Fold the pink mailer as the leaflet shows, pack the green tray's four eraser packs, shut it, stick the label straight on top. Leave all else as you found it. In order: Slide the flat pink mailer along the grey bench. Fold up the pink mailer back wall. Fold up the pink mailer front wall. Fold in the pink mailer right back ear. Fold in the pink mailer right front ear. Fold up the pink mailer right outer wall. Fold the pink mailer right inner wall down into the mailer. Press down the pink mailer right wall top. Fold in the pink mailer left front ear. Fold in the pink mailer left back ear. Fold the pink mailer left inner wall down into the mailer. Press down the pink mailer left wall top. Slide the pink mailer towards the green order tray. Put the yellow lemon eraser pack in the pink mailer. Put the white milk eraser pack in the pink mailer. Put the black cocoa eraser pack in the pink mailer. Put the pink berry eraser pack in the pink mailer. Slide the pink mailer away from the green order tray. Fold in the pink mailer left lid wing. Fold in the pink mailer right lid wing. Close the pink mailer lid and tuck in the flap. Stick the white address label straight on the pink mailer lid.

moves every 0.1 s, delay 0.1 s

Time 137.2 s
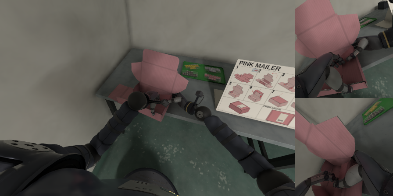C551 R525629356404518521525524594078t520502625i521594625m504595625r488595621l472596607e601614251 L511630340523597504475510404078t512504624i520412626m504410625r487414622l473412609e438631277 E516551

Rt497501500i500497501l500502499 L502497500505497498500t503494501l500498499
Ri500499500m500498500 L501498500503498498500t504493501l500498499
Rt497498499l501499500 Lt503494501m500501500r500503500l500501501
Lt503490502i500503500m500502500r500505500l500503501
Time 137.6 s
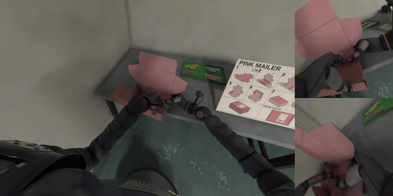C552 R524629355404518520524524594073t518504625i521591626m504593625r487594621l472598606e601614251 L511629340526596511479517404081t512504624i521408626m504408625r487408622l472408608e438632274 E516551

Lt503485502i499506501m500504500
Rt498497500i500503500m500502500r500501500l500499501 Lt503482502i499507501
Li500504500
Rt498500500i500499500m500498500r500499500 Lt504485502
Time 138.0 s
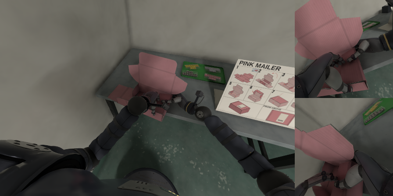C552 R525629355404518520524524594074t517503625i521591625m504592625r487594621l473597606e601613251 L511628340526596511479517404076t512502624i521412626m504411625r487413622l473411609e438632274 E516551

Rr500499501l500501499 Lt503489501i500499500
Rl500502499 Lt503493501i500497500m500499500
Rl500503499 Lt503496501i500497500m500498500
Rr501500500l500494503 Lt503497501i500497500
